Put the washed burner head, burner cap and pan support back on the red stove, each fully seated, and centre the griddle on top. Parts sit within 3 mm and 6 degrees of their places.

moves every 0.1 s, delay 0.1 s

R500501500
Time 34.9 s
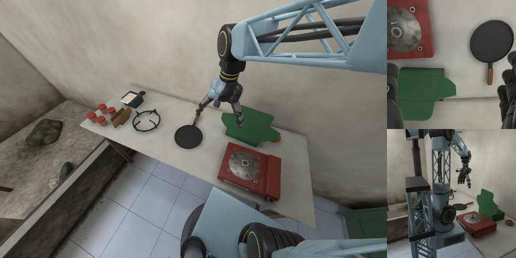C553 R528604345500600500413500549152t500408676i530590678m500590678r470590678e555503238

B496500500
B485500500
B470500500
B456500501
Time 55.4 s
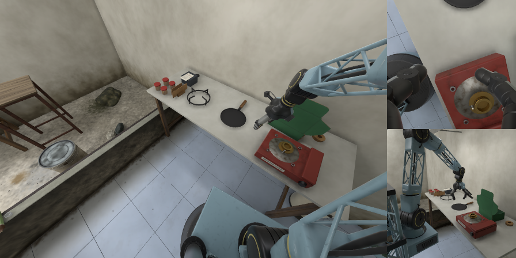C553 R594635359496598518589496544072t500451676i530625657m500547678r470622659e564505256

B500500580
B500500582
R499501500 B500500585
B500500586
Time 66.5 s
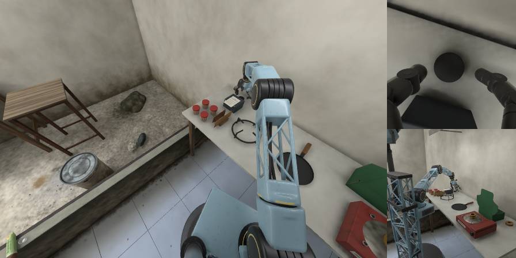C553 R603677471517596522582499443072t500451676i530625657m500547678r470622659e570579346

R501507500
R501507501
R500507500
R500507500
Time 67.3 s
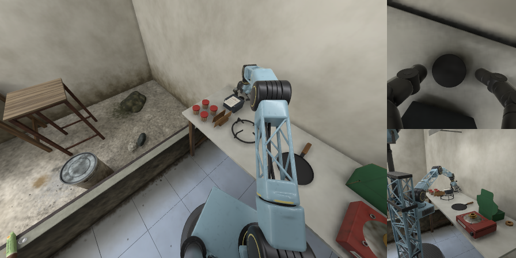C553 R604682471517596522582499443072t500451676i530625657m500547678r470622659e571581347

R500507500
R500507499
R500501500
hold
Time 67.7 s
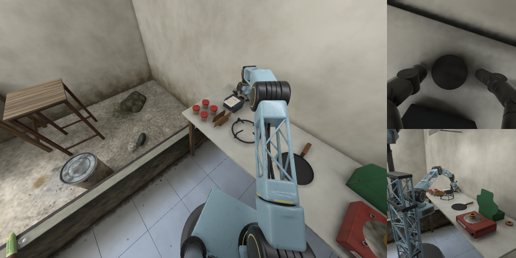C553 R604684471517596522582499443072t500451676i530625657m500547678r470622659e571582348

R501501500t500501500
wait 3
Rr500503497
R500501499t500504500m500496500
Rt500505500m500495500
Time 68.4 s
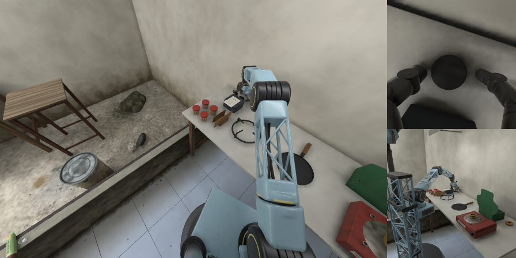C553 R604684471517596522582499443072t500451676i530625657m500547678r470622659e571582348

Rm500495500r500503497
Rt500505500m500495500
Rt500505500m500495500
Rt500505500m500495500
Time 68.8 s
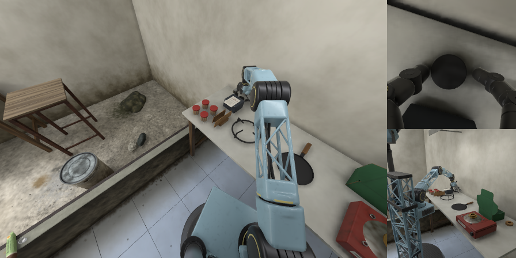C553 R604684471517596522582499443063t500455676i530625657m500542678r470621660e571582348

Rt500505500m500495500
Rt500501500m500495500
Rm500495500
Rt500499500m500495500
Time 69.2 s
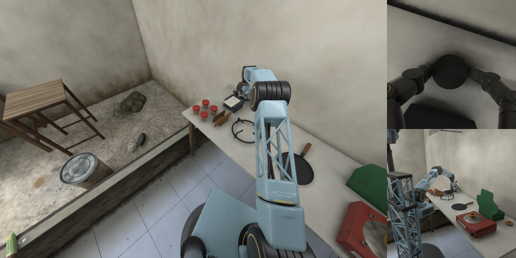C553 R604684471517596522582499443054t500458676i530625657m500536678r470621660e571582348

Rt500501500m500499500
Rt500507499i500497502m500491498r500502498
R500502500t500513497i500494506m500483495r500498501
Rt500517496i500493506m500478493r500494504
Ri500492506r500493505
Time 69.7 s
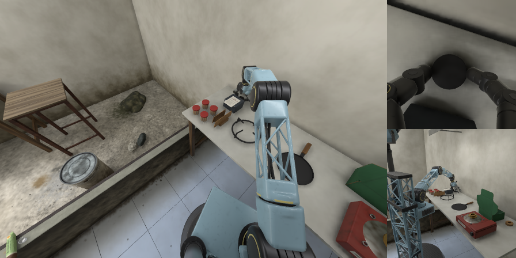C553 R604684471517596522582499443049t500459676i530621660m500532678r470617663e571582348

Rt500516497i500492506m500478494r500495504
Ri500492506r500498501
Ri500492505
Ri500492505
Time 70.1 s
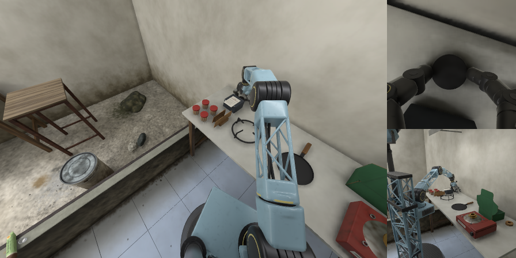C553 R604684471517596522582499443049t500460676i530613666m500532678r470608670e571582348

Ri500492505r500502498
Ri500492505
R501498500i500492504
R500484500
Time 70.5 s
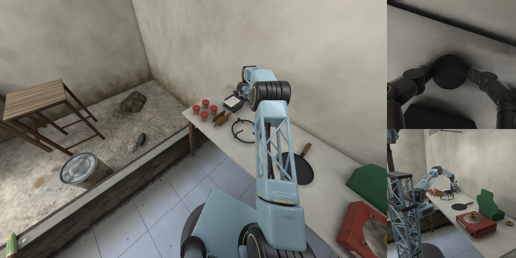C553 R604684471517596522582499443049t500460676i530602673m500532678r470602674e571582348

R500467500500501500500
R500447498500502500500i500496502
R502440492500503500500
R506445477500503500500e487457480
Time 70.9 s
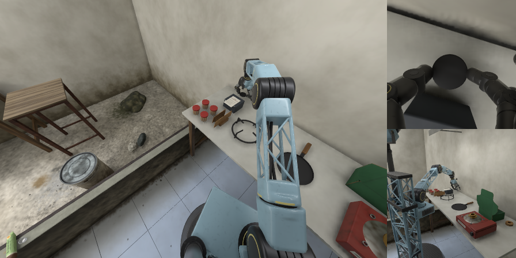C553 R604669470517596522581499441049t500460676i530596676m500532678r470602674e570577345

R511455462500504500500e484447472
R515470449499504500500e488444466
R518482443499504500500
R519493437499504500500
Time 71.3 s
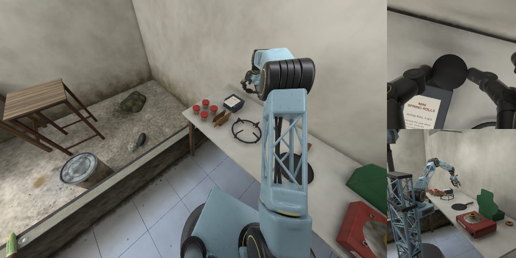C553 R608654457518596522578499438049t500460676i530594677m500532678r470602674e566557335

R518497434499504500500
R520500432499505500500
R522500432499505500500
R522501432499504500500
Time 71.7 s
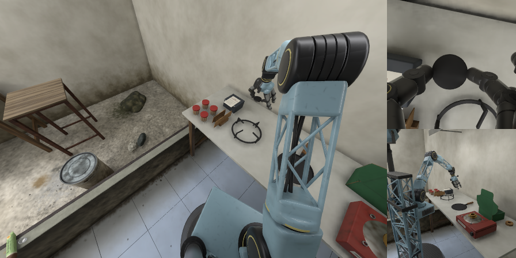C553 R616652428519596521574500433049t500460676i530594677m500532678r470602674e565538319

R522500432499504500500
R524500433498505500500
R524500434498505500500
R525501435499504500500
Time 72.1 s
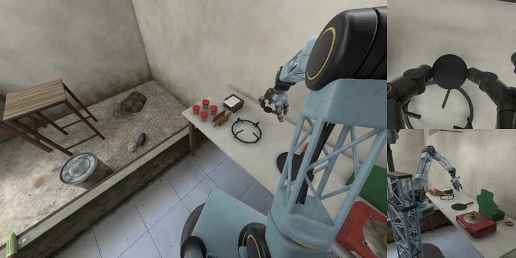C553 R625652401521596519570499428049t500460676i530594677m500532678r470602674e566525303

R526500434499504500500
R527500434499504500500
R527500435499505500500
R528501435499505500500
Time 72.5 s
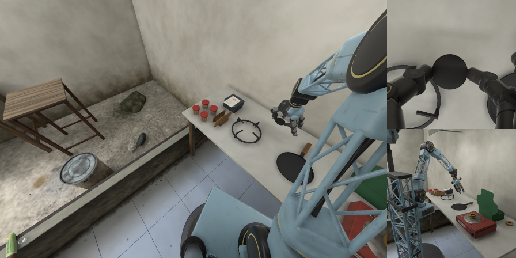C553 R636652375522596518566499425049t500460676i530594677m500532678r470602674e569516288

R528500436499505500500
R529500436499504500500
R529500436499504500500
R529501435499504500500
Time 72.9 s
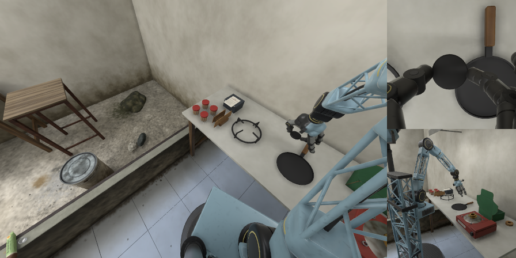C553 R647652349523596517561499421049t500460676i530594677m500533678r470602674e572511275

R529501435499505500500
R529501435499505500500
R528501436499505500500
R528500435499504500500
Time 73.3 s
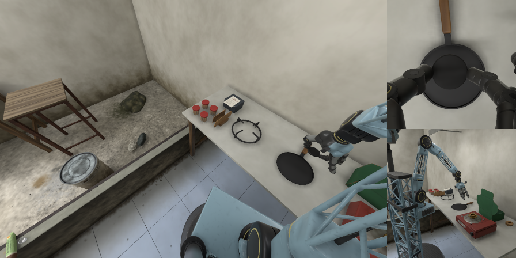C553 R657652326523596515557499418049t500460676i530594677m500533678r470602674e575507263

R528500435500504500500
R528501434500504500500
R527501435499505500500
R526501434499505500500
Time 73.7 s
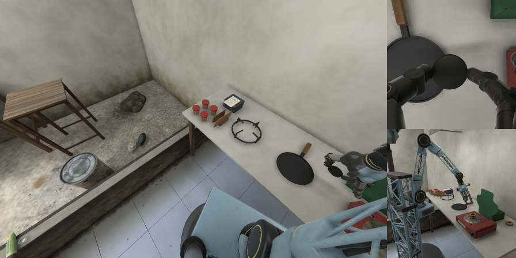C553 R669652297524596515552500414049t500460676i530594677m500533678r470602674e577506253

R526501434499505499500
R526501434499505499500
R525501434499504500500
R525501434499504500500
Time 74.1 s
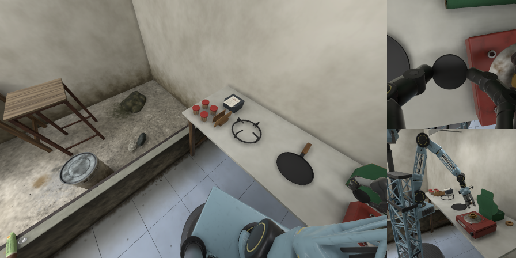C553 R680652270525596513546500411049t500460676i530594677m500533678r470602674e580505247

R525501433499505500500
R524502436499505500500
R522503439499505500500
R518506451499505499500e520506504
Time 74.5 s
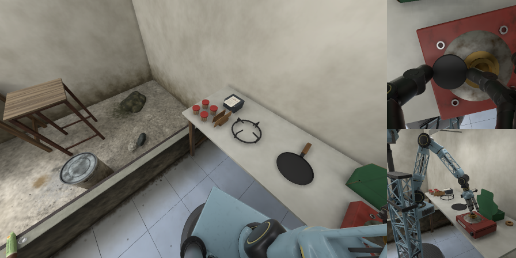C553 R689652244525596511541500409049t500460676i530594677m500533678r470602674e587506245

R512508465499505499500e518506508
R506508482499504500500
hold
hold
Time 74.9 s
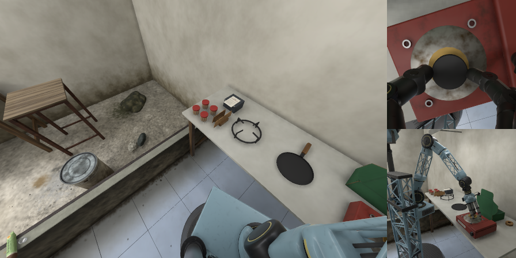C553 R694655232526596509535499406049t500460676i530594677m500533678r470602674e595509246

R500500501
hold
R500502500
R499503501
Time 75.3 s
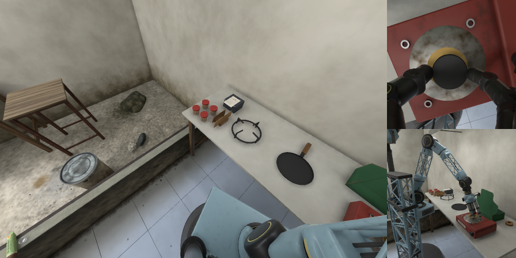C553 R694655232526596509535499406049t500460676i530594677m500533678r470602674e595509247

R498505502
R499506502
R499507501e504502505
R500507500
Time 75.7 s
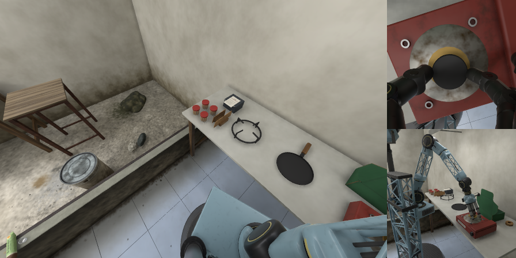C553 R694656232526596509535499406049t500460676i530594677m500533678r470602674e596509247

R499507500
R499507500
R500507500
R500507500
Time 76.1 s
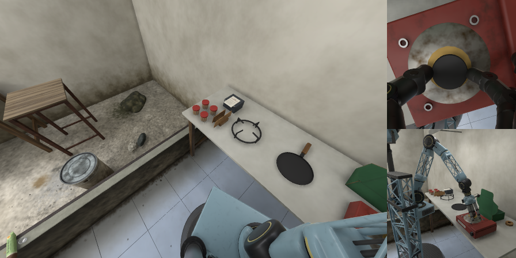C553 R693659232526596509535499406049t500460676i530594677m500533678r470602674e598510248

R500506500e504503505
R500500500e499500500
hold
hold
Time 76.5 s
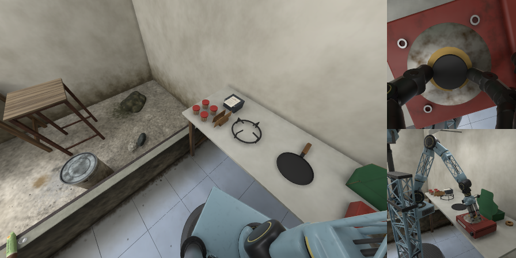C553 R693660232526596509535499406049t500460676i530594677m500533678r470602674e599510249

hold
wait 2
Rm500483495r500507496
Rt500508500m500488497r500504497
Rt500490505i500498500m500505503r500503498
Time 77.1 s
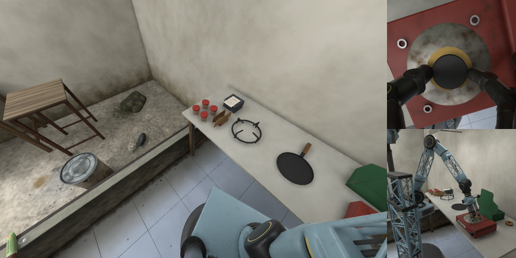C553 R694660232526596509535499406049t500460676i530594677m500533678r470602674e599510248

Rt500464505i500497501m500528505r500496502
R500502500t500454501i500497501m500544504r500491503
Rt500459497i500498501m500549498r500494502
Rt500475495m500533495
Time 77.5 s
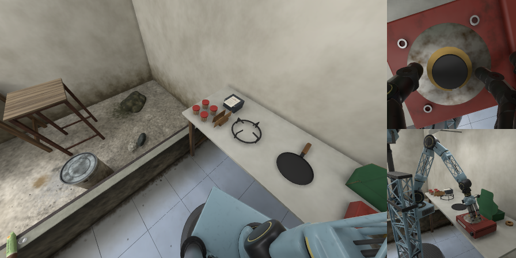C553 R694660232526596509535499406098t500435682i530592677m500556684r470597677e599510249

Rt500488497m500518495r500497500
Rt500493497
R499500501t500496498i500499500m500502499r500496501
R497491505t500501498i500495500m500496499r500495500
